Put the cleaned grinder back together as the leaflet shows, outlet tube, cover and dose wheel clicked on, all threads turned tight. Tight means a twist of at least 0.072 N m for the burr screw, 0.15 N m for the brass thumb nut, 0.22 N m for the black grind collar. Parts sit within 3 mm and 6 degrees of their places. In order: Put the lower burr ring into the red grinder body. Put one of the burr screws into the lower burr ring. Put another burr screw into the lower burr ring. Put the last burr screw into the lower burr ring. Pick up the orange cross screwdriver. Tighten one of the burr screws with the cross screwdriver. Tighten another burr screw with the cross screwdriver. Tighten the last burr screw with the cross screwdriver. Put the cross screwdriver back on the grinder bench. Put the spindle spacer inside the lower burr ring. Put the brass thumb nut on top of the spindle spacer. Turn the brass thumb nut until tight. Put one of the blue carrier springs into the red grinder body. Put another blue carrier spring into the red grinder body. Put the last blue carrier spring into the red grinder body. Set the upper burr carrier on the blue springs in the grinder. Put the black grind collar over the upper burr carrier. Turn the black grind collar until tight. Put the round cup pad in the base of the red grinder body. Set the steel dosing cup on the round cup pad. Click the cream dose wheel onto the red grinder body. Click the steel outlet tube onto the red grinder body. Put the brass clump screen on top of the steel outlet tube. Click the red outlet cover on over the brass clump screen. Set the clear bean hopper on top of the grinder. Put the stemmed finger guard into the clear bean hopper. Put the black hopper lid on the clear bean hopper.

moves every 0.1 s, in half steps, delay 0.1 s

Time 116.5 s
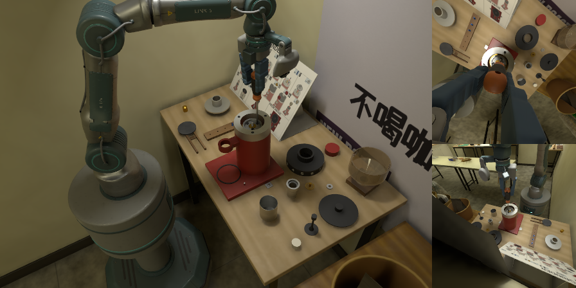C547 R514655448500600499565499424031e421590433

R497500497499500502500
hold
R496496499
R497486500
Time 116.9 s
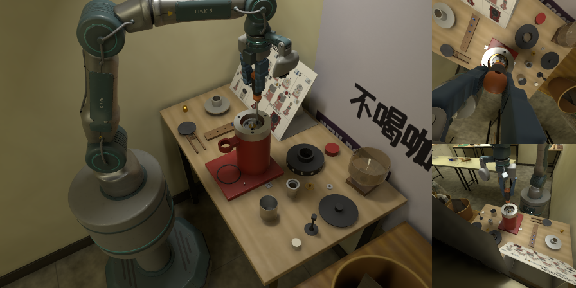C547 R514655448500600499565500424031e421590433

R500482500499472502500
R506486505499426502500
R510496510499390501500
R511498514500378500500
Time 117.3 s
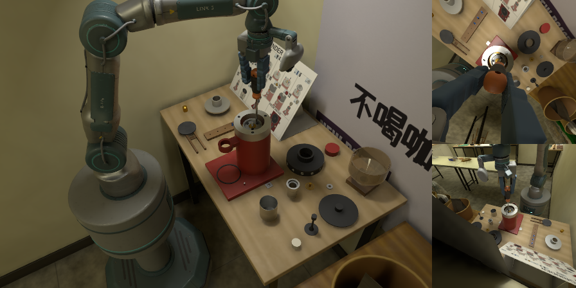C547 R515653449499600498585500448031e422591433

R507496514500376500500
R504496516502374500500
R500498518500374500500
R496498518502376500500
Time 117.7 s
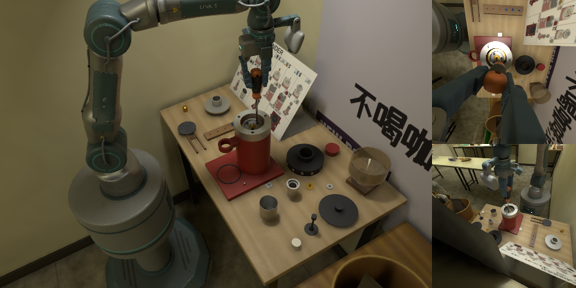C547 R517653452501600498595500532031e424591434

R493498516500376500500
R489498514502374501500
R485498513500374500500
R483498511501374502500
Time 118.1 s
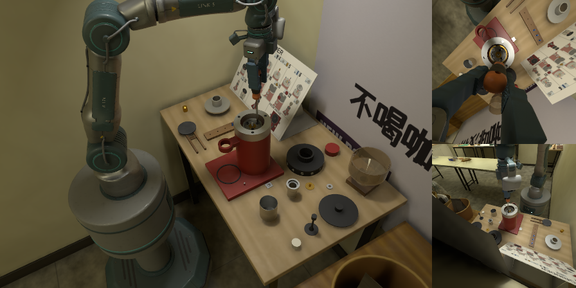C547 R516653455501600499537500593031e423591435

R481496507500376500500
R480498503500376502500
R480498499500374502500
R481498495499374502500
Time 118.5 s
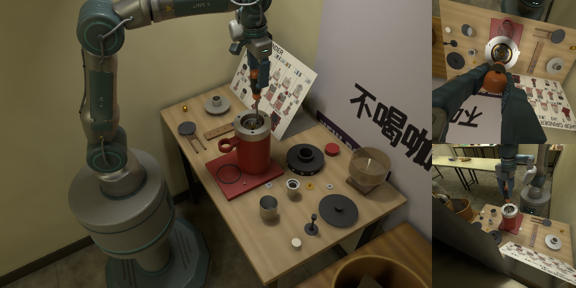C547 R512654456501600500453500588031e420590434

R481496492500374500500
R483496488500374500500
R486498485500374500500
R490498482498374501500
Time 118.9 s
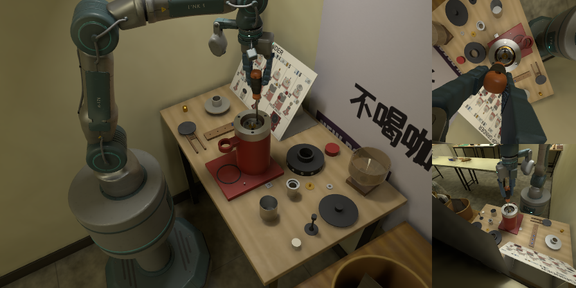C547 R509653455500600501402500521031e417589433

R494498483498374500500
R498496482498374500500
R499498485500402500500
R498498492500448500500
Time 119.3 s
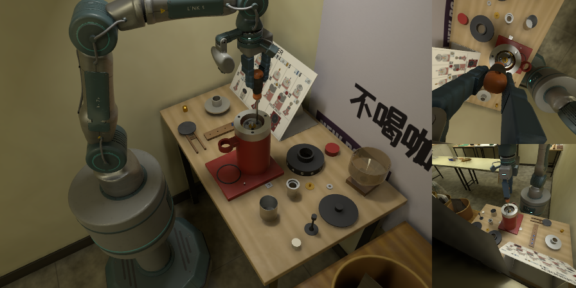C547 R509654451499600500421499439031e416589433

R497498497498484499500
hold
hold
R499498501
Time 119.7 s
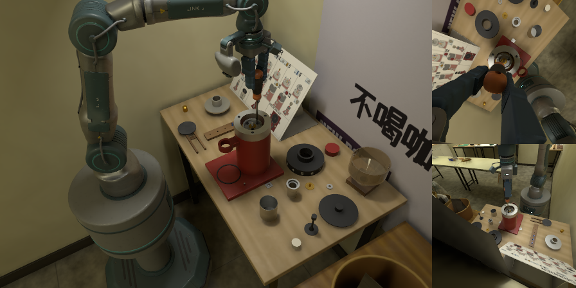C547 R509654450499600500430499429031e416589432

R500500503
R500504503
R497508503501506501500
R496508507501546499500
R496504513501592499500
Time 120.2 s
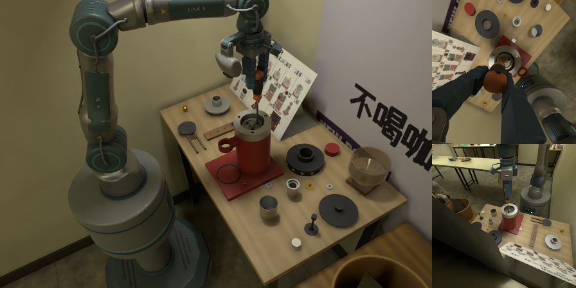C547 R509655451499600500429499430031e417589433

R497502516501620498500
R502500517502626501500
R506502516502626501500
R509502514502626498500
